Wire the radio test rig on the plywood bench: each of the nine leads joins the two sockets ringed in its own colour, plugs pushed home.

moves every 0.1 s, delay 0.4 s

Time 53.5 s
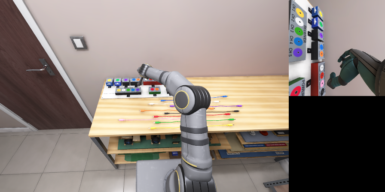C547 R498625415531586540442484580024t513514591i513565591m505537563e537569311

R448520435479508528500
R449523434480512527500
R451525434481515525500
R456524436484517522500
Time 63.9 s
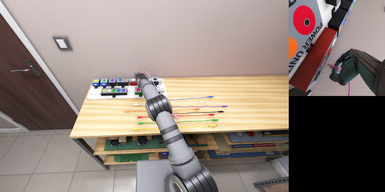C547 R493637439545547576416493554003t515526591i516546592m505537556e511586319

R500508498504500496500e498504502
R500511498504500496500
R500511499
hold
R501504500
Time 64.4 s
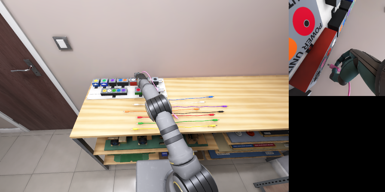C547 R493638439545546576416494554003t515526591i516546592m505537556e511586319

hold
Rt501503499
Rt501504499i500496498
Rt501503499
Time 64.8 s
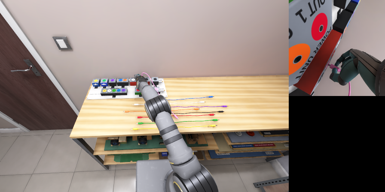C547 R493640439546542578416494553003t515526591i516546592m505537556e511587320

Ri500497498
hold
Rt501504498i501496498m500500501
Rt502508497i502492496
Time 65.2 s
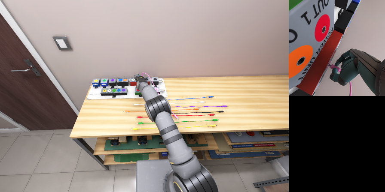C547 R494645439547542577416494554003t514526590i516546592m505537556e511592320

R501500500t502512494i502489493m500500499
R501503500t502513494i502488492m500500498
R501507500t502516492i501485490
R501510500t503518490i503483488m500500498
R501511500t504520488i504482485
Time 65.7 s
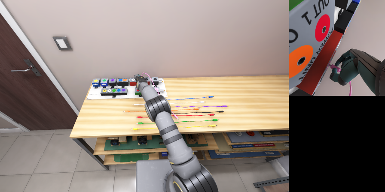C547 R494645439547542577416494554002t515527590i516546592m505537556e511592320

R501510500t504522486i505480483
Rt505524484i506479481
hold
R500504500
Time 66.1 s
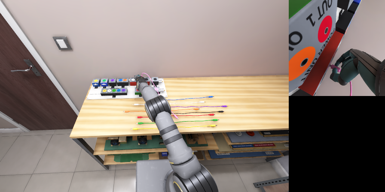C547 R494646439547542578416494554002t514527591i516545592m505537554e511592320

Ri506478480
hold
hold
R499499500t503513493i503487491
R498494498t500500499i500499500
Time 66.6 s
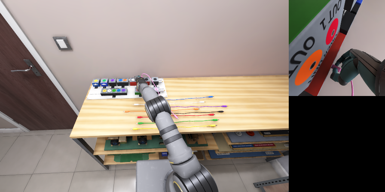C547 R494648439547542578416494554001t514528590i515546593m506537553e511593320

R495485492t500499500i500501500
R491473485t500498500i500502500
R489459480t500498500i500503500
R488451477498498501500t500495500i499508500m500499503
R490451475492493504500t500491501i499512499m500500505
R493457474485486508500t499488500i498515498m500499506
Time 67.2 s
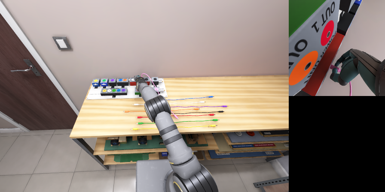C547 R492642437546543578416495553003t514526591i515546593m505537553e510587319

R498466473479482512500t499490501i498512499m500500505
R504473473476482514500t500496499m500500504
R515478471475491516500
R525483469476502516500i500501500m500500502
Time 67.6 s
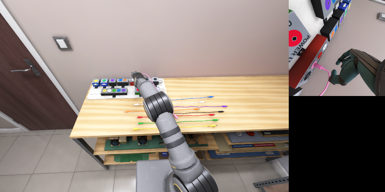C547 R488628431543546578414495550014t514520591i515556592m505537557e510576313

R534490469479515514500
R539496471483525512500
R541499473488532509500
R541499476492536506500
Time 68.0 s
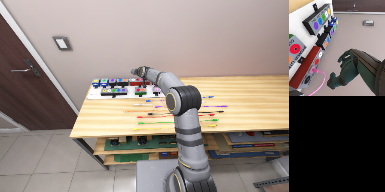C547 R489621422523569568408493539025t514513590i513565592m505537561e528566312

R540499477496538504500
R539500477497539502500
R537501476499539501500
R536503474499539500500
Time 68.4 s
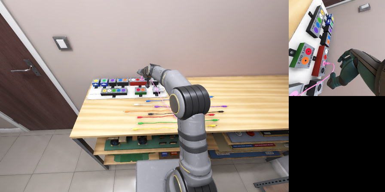C547 R501625412528583548422491562025t514513590i513565592m505536562e528563304

R534506472499539498500
R532509471498538497500e445526482
R530512469498538496500
R529515468498538496500
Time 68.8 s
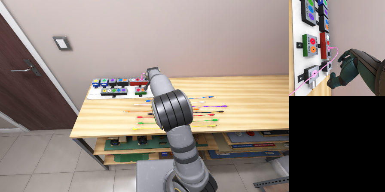C547 R513626404542586530453492588025t514513590i513565592m505536562e515560295

R529518466498538496500
R529520465497538495500
R529523463496538495500
R528524463496538495500
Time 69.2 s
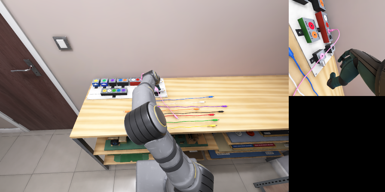C547 R523630394551586508491495600025t514513590i513565592m505536562e499566289

R529525462496538496500
R529526463496537496500
R528529465496533497500
R526533468496527497500
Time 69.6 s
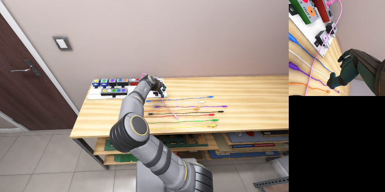C547 R532637382553583484531498595025t514513590i513565592m505536562e488577288

R521532475497518498500
R516528482
R510518490
R505510495500502500500
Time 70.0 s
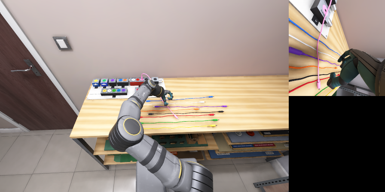C547 R540645370546580462564500577025t514513590i513565592m505536562e484586292

hold
R501501500
hold
hold
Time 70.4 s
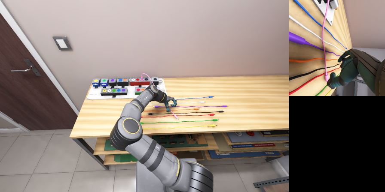C547 R545653364542579455573500568025t514513590i513565592m505536562e483590294

hold
R502500498499503500500
R504501495499507499500
R506502490498513498500
R508502488497516498500
R508502488497516498500
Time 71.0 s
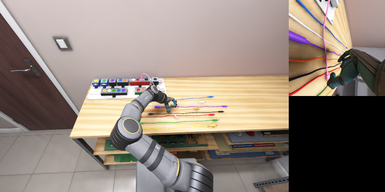C547 R545654363542579455574500568025t514513590i513565592m505536562e483591295

R507502490497514499500
R504501493498509499500
hold
hold
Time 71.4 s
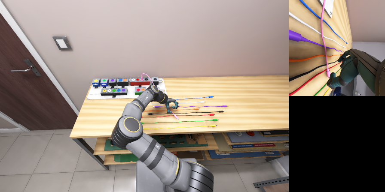C547 R547654360536577447583500556025t514513590i513565592m505536562e484593298

R501500500500501500500
hold
hold
hold
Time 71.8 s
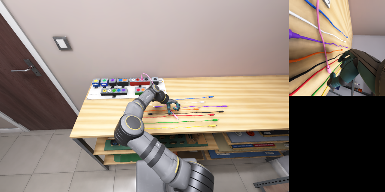C547 R547654358532576443587500549025t514513590i513565592m505536562e484594299

hold
R504505496501499501500t500502500i501497500
R506511492502499501500t500504500i501495500
R507515489503498502500e494502492
R507516488503498502500i500495500
R506513490503498502500t500502500i500495500
R505511492t500502500i500495500
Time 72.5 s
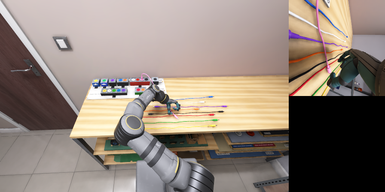C547 R548655358532576443587500549023t514514590i514564592m505536562e484594299

R504508494t501503500i501495500
R503506496t501503500i501495500
R503504497t501504500i501495500
Rt500504500i500495500
